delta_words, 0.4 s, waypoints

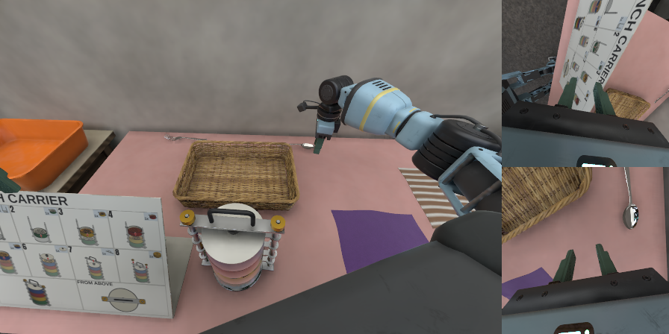R 240 457 550, -1 100 1, 27 0 96, 39. L -375 239 170, 0 100 0, -7 0 100, 32. Base. Head -18 46. Camera 1371, 0 72 70, 100 0 0

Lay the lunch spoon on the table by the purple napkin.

R right 1 down 2 away 3 tipaway 0 L right 1 down 1 away 3 tipaway 0 B564461532
